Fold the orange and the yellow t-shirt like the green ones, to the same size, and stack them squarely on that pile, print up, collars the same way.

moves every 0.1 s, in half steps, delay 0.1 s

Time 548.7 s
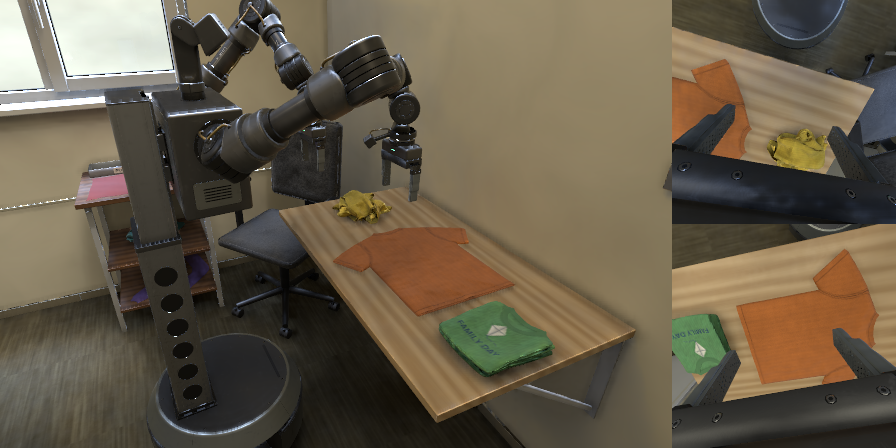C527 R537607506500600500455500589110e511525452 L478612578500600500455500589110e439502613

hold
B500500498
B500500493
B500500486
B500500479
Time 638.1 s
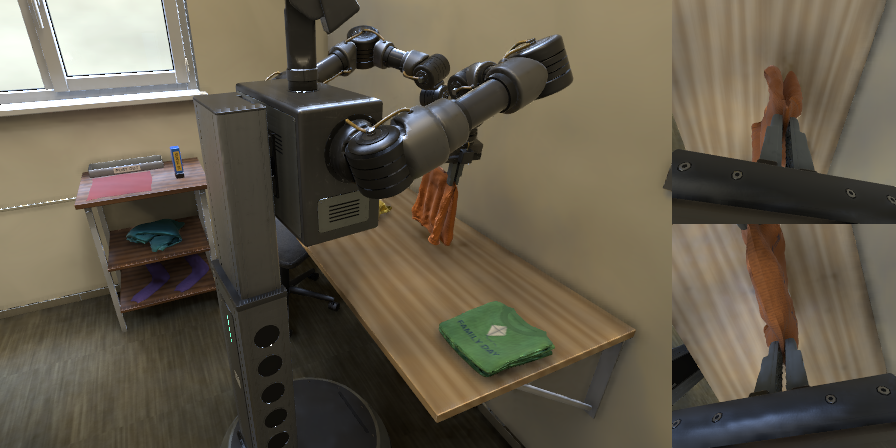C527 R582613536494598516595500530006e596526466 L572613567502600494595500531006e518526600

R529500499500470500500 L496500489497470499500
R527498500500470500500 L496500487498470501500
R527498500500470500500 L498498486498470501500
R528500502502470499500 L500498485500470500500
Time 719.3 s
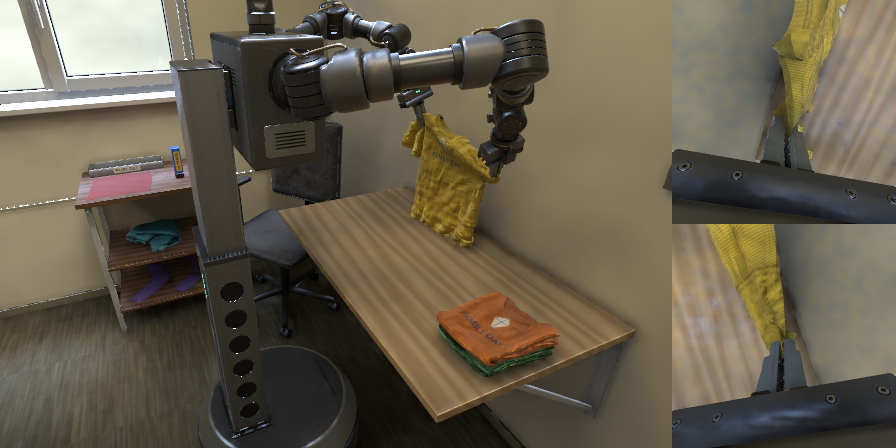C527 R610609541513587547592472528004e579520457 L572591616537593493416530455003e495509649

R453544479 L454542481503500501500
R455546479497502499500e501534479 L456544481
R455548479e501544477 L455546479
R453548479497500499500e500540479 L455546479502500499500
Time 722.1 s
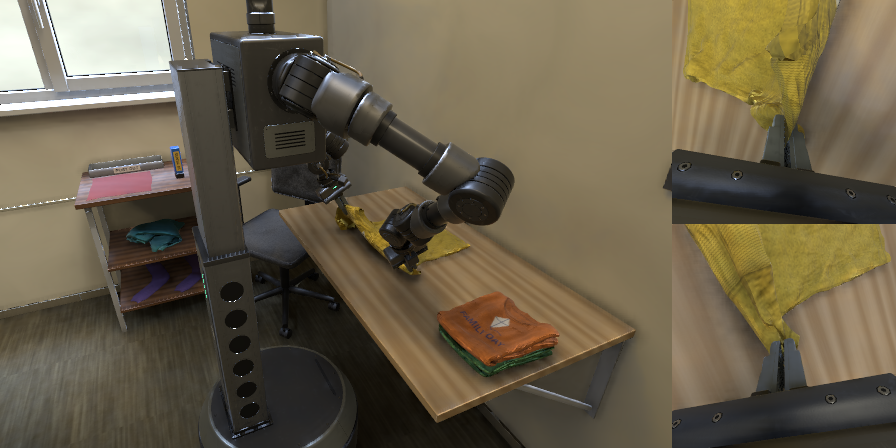C527 R550672514531584544587456523004e564579436 L504661585547588507421545458003e492583637

R479512492500502494500 L456542487507498496500e394606498
R477510493499502492500 L456538489505498496500e430564493
R481508493 L462532485505500496500e469536487
R482508491498502494500 L468526485505500496500e487522485
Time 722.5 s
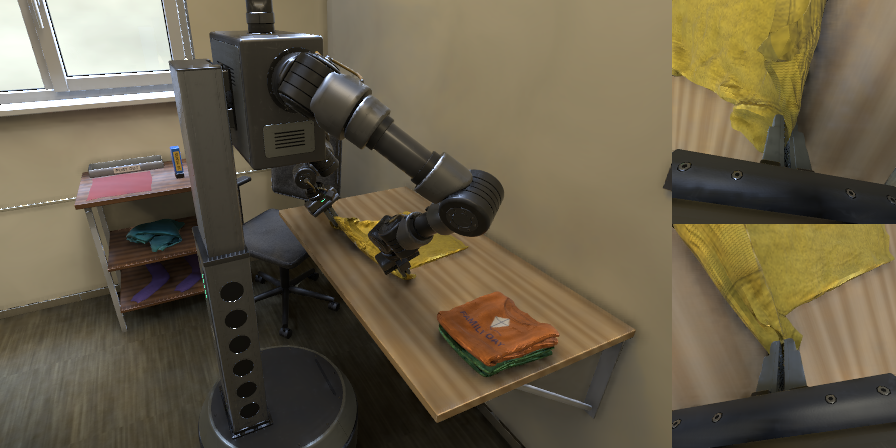C527 R546674513535583543585453522004e561584436 L496669582549586510423549459003e478597636

R487506492e494516513 L472522486e491514486
R483506493499500496500e501510523 L475518489504500499500e494512489
R489502497499500496500e509504533 L480514492504500499500e493510492
R489502497e510500539 L484510495e495508491
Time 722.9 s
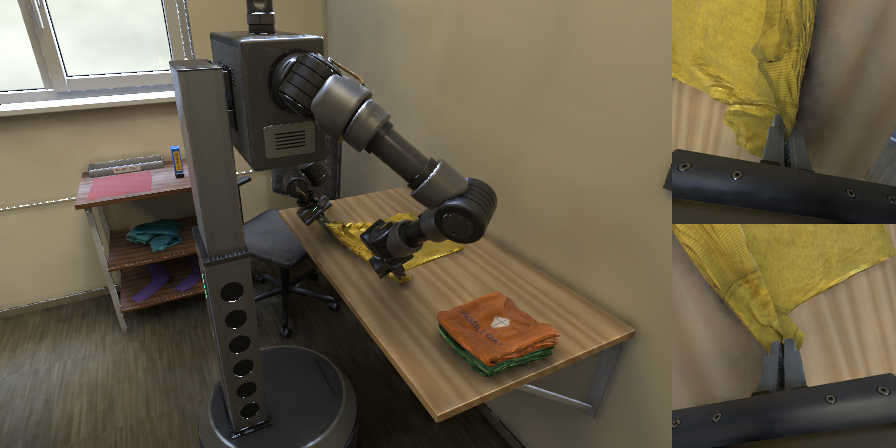C527 R543675511537582542584450522004e559587438 L491674579551585513424551461003e475601633

R492502496499502498500e512500538 L488508495502500499500e498508492
R496502495e509500533 L491506497
R497502497499500498500e505500522 L495504497
hold
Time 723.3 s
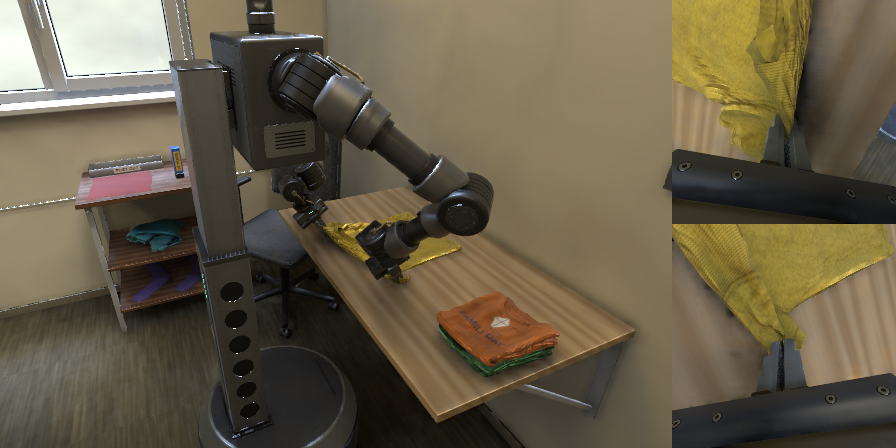C527 R541676510539582542583449522004e561587445 L488675578551585515424552461003e474603631

hold
hold
hold
R500500500500500500528
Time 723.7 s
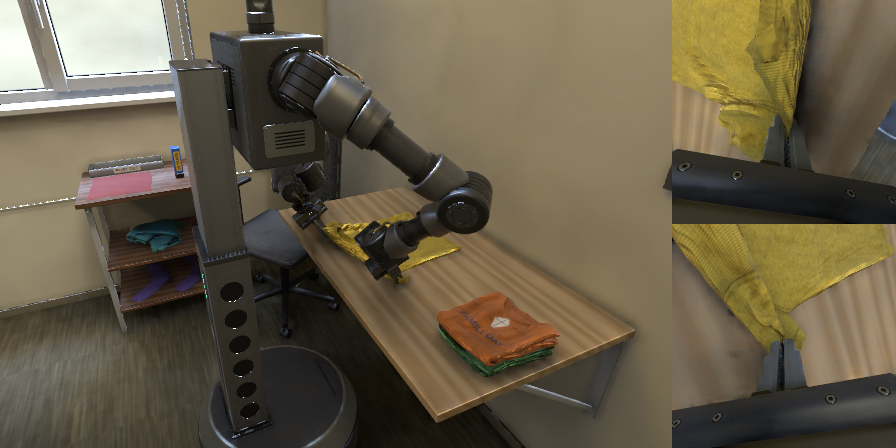C527 R541676510539582542583449522004e562587446 L488676578551585515424552461003e475603631

hold
hold
hold
hold
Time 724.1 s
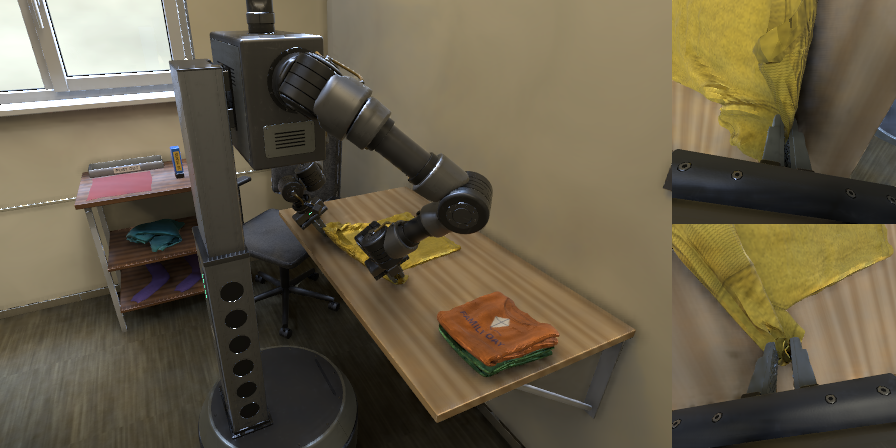C527 R541676510539582542583449522024e562587446 L488676578551585515424552461003e475603631

hold
R499500498
R499498498
R499496498
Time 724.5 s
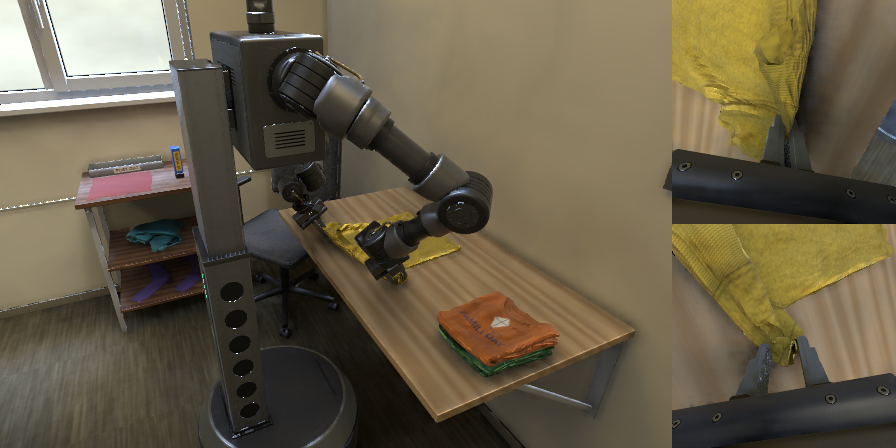C527 R541675510539582542583449522032e562587446 L487676578551585515424552461003e475603631

R499494498499500503500
R499492496e501494483
R496486495497500505500e500490475
R489480493496498508500e502486472
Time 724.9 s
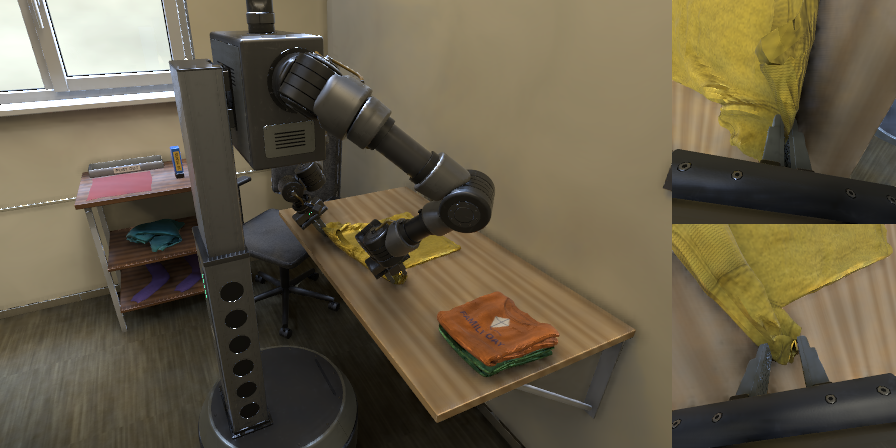C527 R541674509539583541583450523032e562586444 L488676578551585515424552461003e474603631

R487470492493498511500e509472468
R480464490490498514500e513462469
R482462491488500516500e523452486
R484464495488500516500
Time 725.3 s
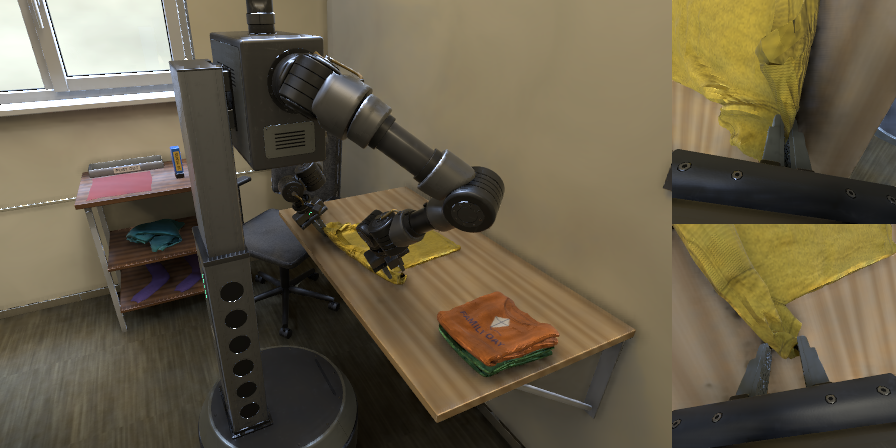C527 R538669508532587538587457526032e563581438 L487676578551585515424552461003e474603631

R487470500488500516500
R495476504487500513500e540456578
R495480512485500513500e532468593
R492482520485500513500e526474605
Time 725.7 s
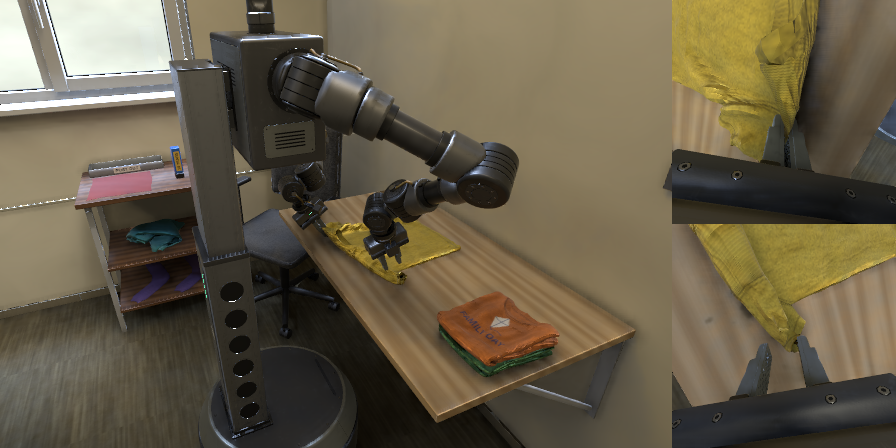C527 R536662508523592531590468529032e571571446 L488676578551585515424552461003e474603631

R488482529485502511500e521474624
R484484537485502511500e514470628
R481486544485502511500
R481490544485502511500
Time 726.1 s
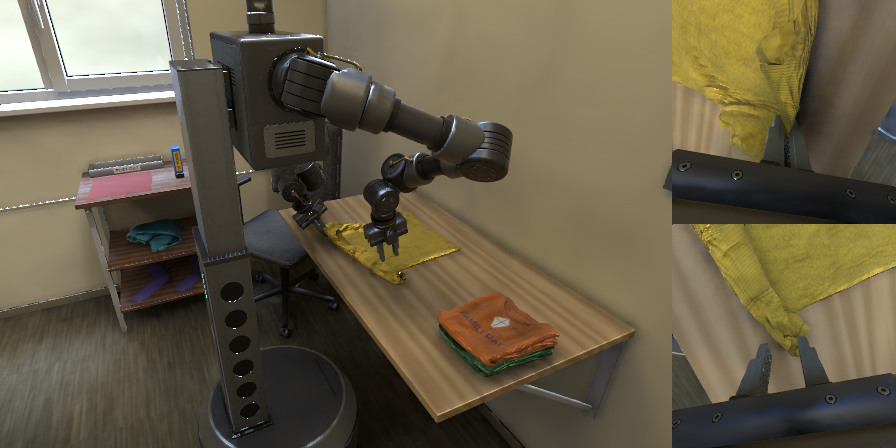C527 R533658514514597521593480531032e575565473 L488676578551585515424552461003e474603631

R483494537488502508500
R489496525491502505500
R493498511
hold
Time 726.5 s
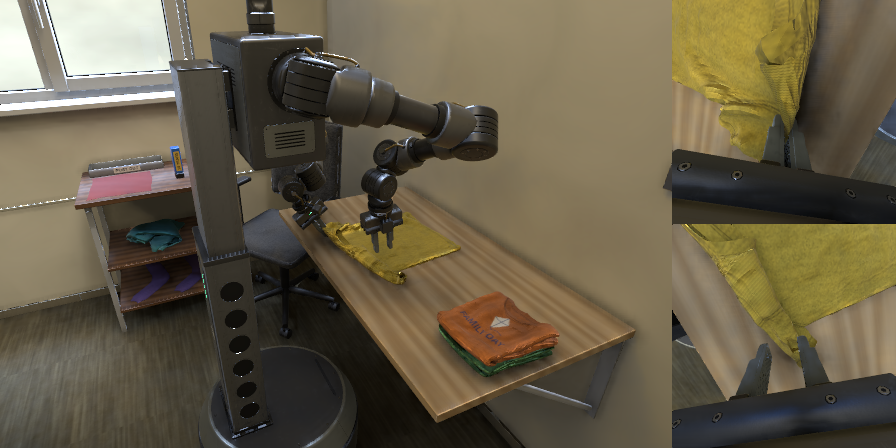C527 R530657521510599514594486531032e574562484 L487676578551585515424552461003e474603631

hold
R502500506499498503468
R501502510497496505500
R503502516496496508500
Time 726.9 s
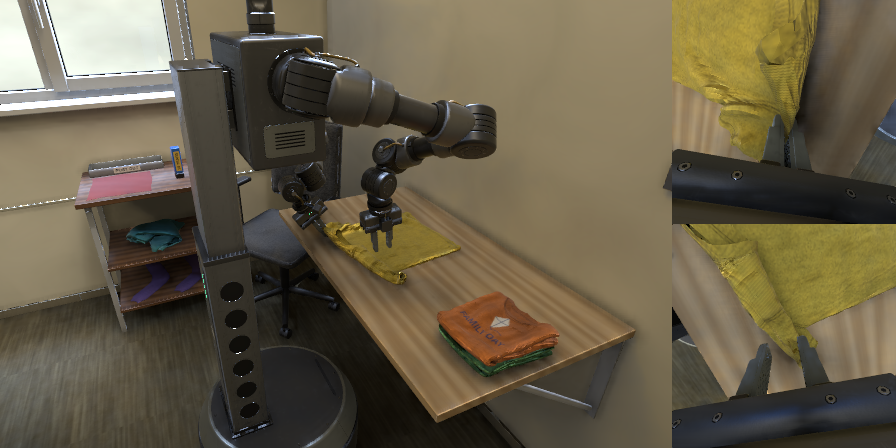C527 R530657521509599513594487531032e574562486 L488676578551585515424552461003e474603631

R504502520497496509500
R504504524495496512500
R504506526494496513500
R504508530492496515500
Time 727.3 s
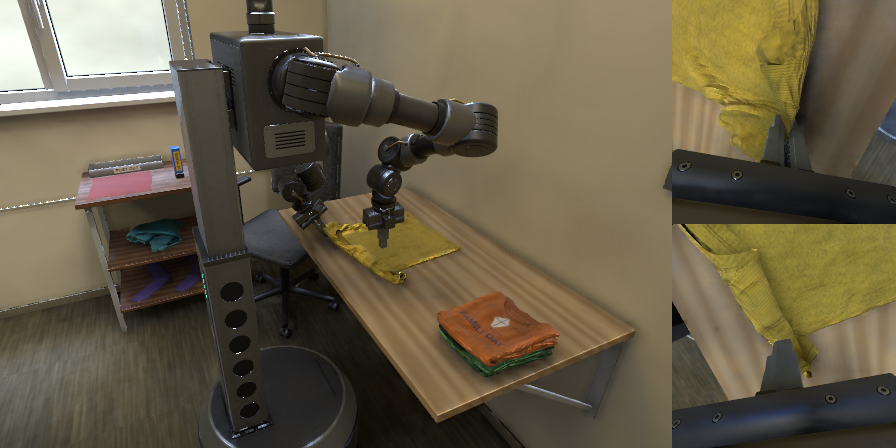C527 R531658526501600509594496535000e574561486 L488676578551585515424552461003e474603631

R504510530492494515500
R503512528492494515500
R502514527492494513500
R502516525492496513500
